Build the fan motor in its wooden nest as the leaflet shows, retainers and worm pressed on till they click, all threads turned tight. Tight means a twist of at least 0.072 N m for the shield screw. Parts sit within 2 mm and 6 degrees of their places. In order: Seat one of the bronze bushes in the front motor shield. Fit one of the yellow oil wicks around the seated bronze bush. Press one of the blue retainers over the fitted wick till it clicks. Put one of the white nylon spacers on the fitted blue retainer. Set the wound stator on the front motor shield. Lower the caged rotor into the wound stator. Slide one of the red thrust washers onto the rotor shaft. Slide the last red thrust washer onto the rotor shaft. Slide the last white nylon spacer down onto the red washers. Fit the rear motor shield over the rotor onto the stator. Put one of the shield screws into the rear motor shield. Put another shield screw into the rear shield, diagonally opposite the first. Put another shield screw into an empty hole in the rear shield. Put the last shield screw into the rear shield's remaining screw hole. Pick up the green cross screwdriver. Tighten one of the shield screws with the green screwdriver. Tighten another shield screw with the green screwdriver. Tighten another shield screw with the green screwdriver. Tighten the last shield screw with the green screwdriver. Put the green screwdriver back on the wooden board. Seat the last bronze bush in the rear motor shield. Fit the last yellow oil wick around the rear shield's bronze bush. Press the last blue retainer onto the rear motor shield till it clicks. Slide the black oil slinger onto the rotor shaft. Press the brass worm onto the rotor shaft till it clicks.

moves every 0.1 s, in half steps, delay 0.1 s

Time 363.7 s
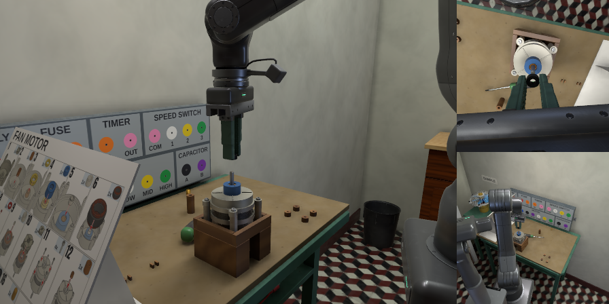C514 R500538398500600500457500410019e571426372

R502522500
R500528500
R500526498
R502522498
R502514500
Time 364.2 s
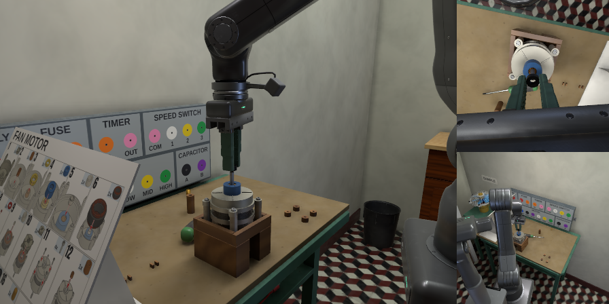C514 R500544398500600500457500410019e567427373

hold
R502502500
hold
hold
R502512500
R502524500
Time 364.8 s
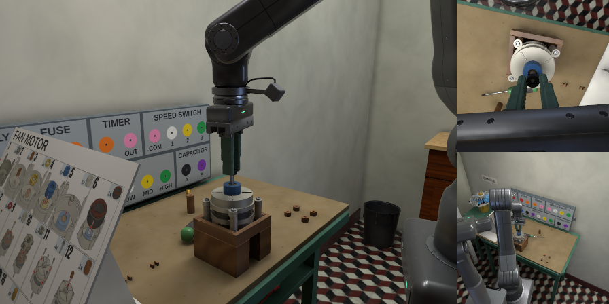C514 R500546398500600500457500410019e566427373

R502528500
R502520500
R502510500
hold
hold
R502500500
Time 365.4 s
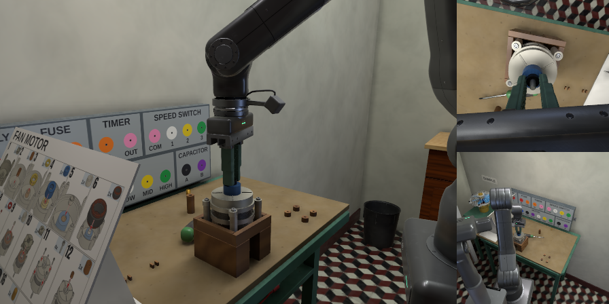C514 R500551398500600500457500410019e562429374

hold
hold
hold
hold
hold
hold
hold
R502498500500500500510
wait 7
R502484500
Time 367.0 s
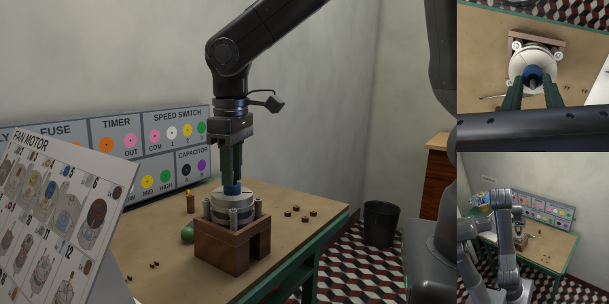C514 R500551398500600500457500410029e563429374

R502468500
R499450504
R496442512
R489456535500504502500
R480476560502506502503
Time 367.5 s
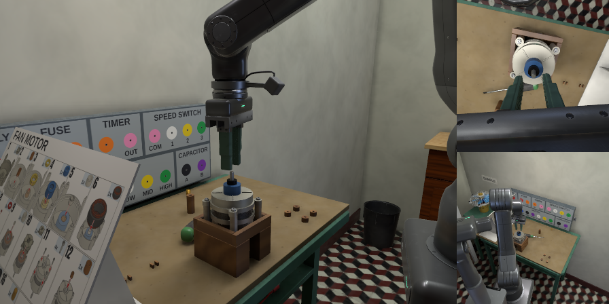C514 R499542399500600500457500410029e568427373

R469490583502508502500
R463496596503508504500
R462498602503510504500
R462498602504510503500
R462498602504508503500
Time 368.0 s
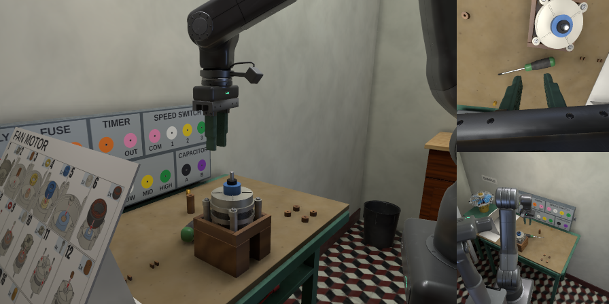C514 R491538421497600502450500413032e561430382

R462498602503508504500
R462496600503508504500
R462496600503510504500
R462498600503510504500
R462498602503510504500
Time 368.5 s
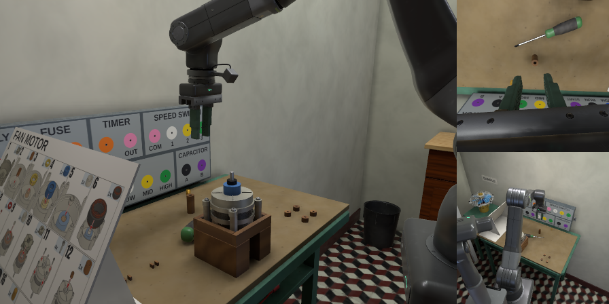C514 R480538448495600504443500418032e550439395

R462498602503508504500
R463502598503508504500
R466518588503508504500
R472540575503508504500
R481568550502506502500
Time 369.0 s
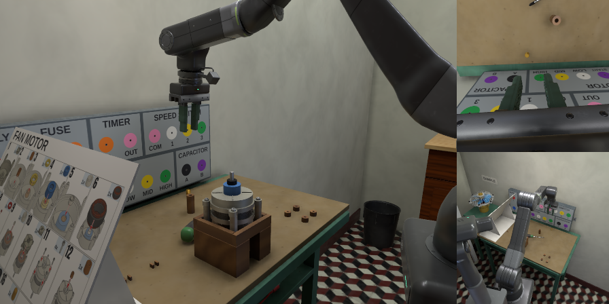C514 R470539475492599507437500422032e539453410

R490588527
R497600510
R500604502
R500598498
R501590496
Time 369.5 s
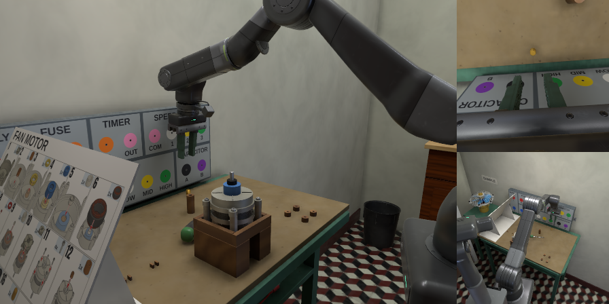C514 R467563483491599507435500424032e531466418

R501566496
R502542498
R502518498
hold
hold
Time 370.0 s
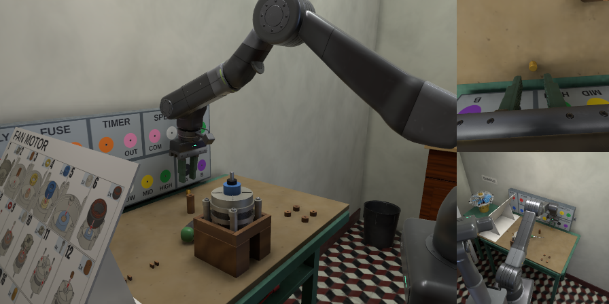C514 R467579483491599508435500424032e527473420

hold
hold
hold
R500496498
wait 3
R503508496
R503520496
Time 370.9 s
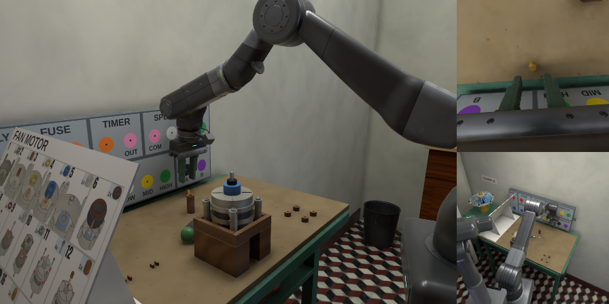C514 R467579482491599508435500424032e527473420

R503534496
R502538498
R502532498
R502522498
R502510498
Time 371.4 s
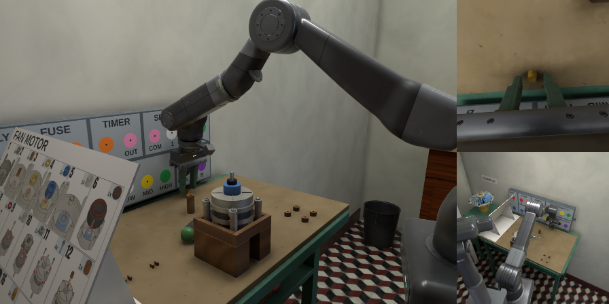C514 R467587482491599508435500424032e525477422

hold
hold
R500498498500500500468
hold
hold
hold
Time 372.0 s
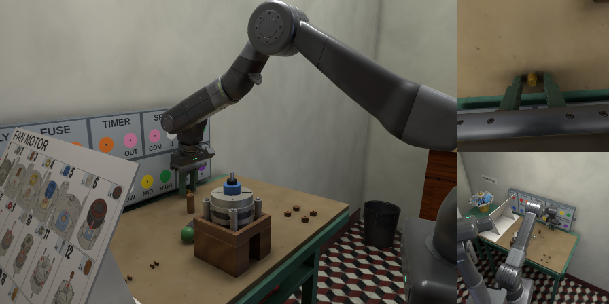C514 R467588482491599508435500424024e525478422

hold
hold
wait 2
R502482498
R503464494
R511450477
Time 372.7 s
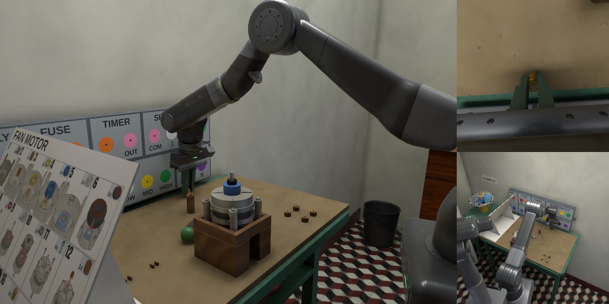C514 R467586482491599508435500424012e525477422

R518448456
R527446433
R533450418
R536452410
R536452408
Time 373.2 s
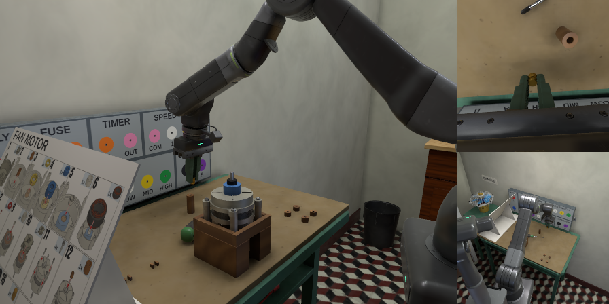C514 R473573467491599508435500424012e532461412

R536452408
R536452410
R536452410
R536452410
R536452410
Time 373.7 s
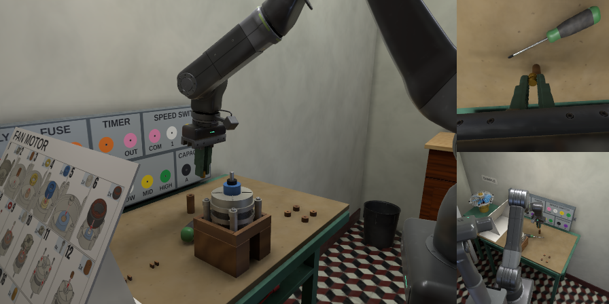C514 R482561442491599508435500424012e543444396

R536452412
R536452410
R536452410
R536452410500498500500
R536454412
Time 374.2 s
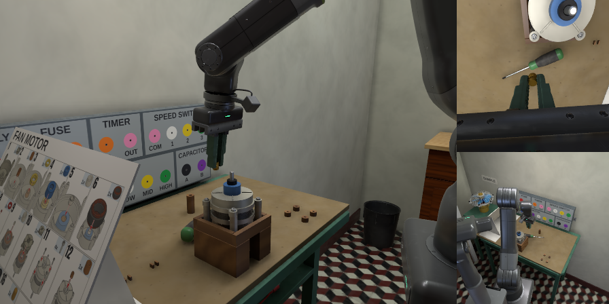C514 R492548418491599508435500424012e558432381

R535456418
R532460426
R524470445
R515480466
R506492485
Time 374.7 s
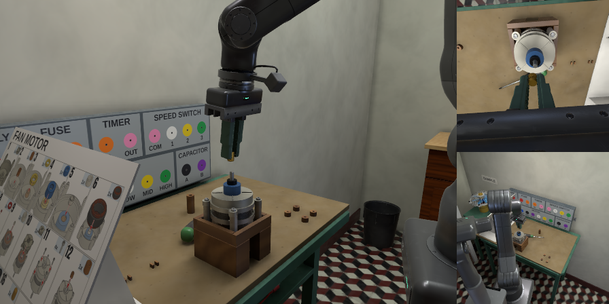C514 R499538400491599508435500424012e574425372

R503498494
hold
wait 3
R502500502
hold
hold
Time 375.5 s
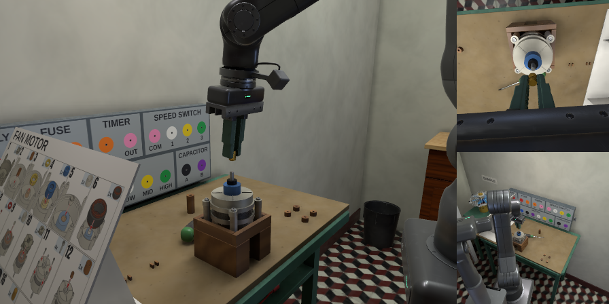C514 R500538398491599508435500424012e575424371

hold
R500510500
R500520500500502500500
R500524500
R500522500
R500518498
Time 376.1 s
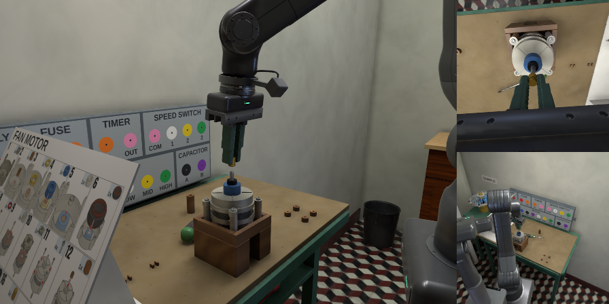C514 R499541399491599508435500424012e573425371

R502514498
R502506500
hold
hold
hold
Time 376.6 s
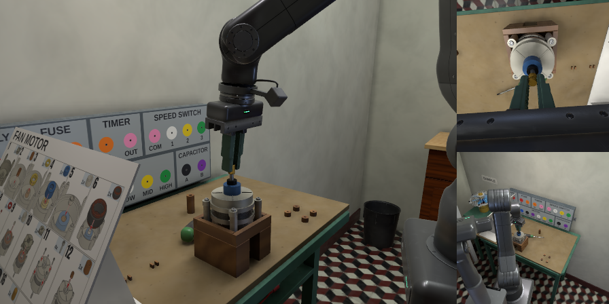C514 R499544398491599508435500424012e571426371

R502506500
R502514500
R502516500
R502514500
R502514500
R502516500
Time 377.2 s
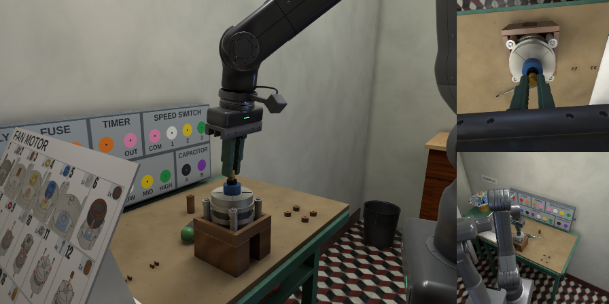C514 R499547398491599508435500424012e569426372

hold
hold
R502514500
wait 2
R502508500
R502502500500500500510
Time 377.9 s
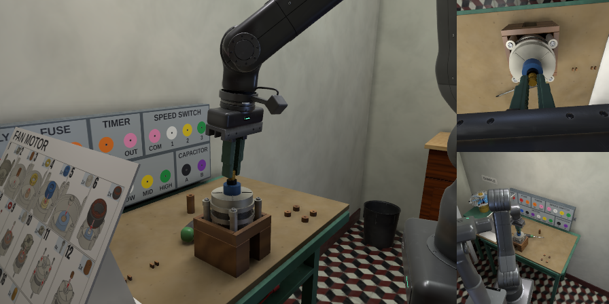C514 R499547398491599508435500424012e568426372

R502500500500500500509
hold
hold
hold
hold
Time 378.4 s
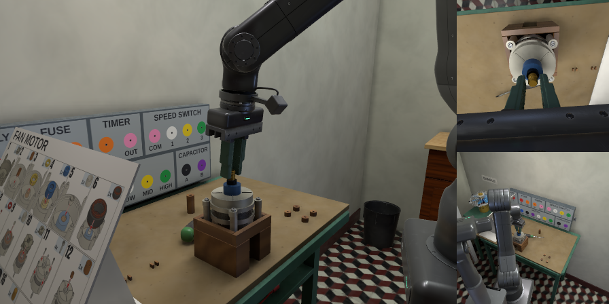C514 R499547398491599508435500424021e569426371

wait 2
R502484500
R502466500500500500540
R506440497500500500540
R515422494500500500540
R534418484500500500534
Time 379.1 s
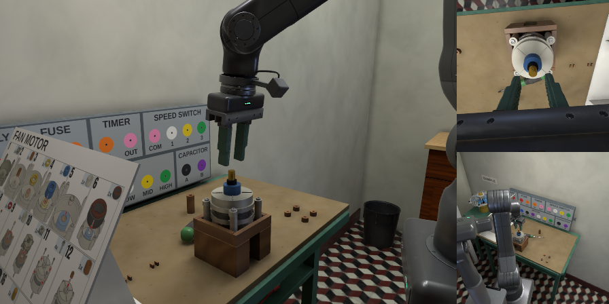C514 R500538398491599508435500424047e574425371

R552422477
R558430473
R556442475
R543460481
R526474487
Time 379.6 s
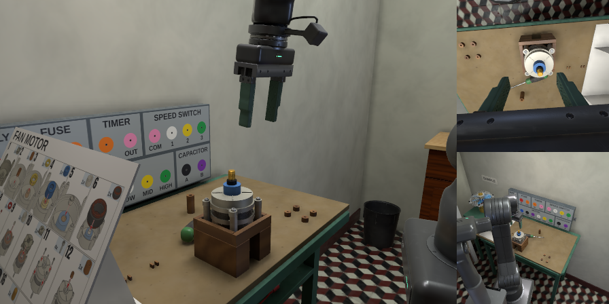C514 R513520392490599508435500424070e597420369

R513488496
R504496499
hold
hold
hold
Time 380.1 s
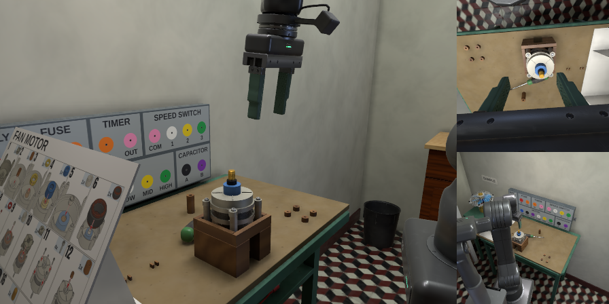C514 R515518391491599508435500424070e602420368

hold
hold
hold
hold
hold
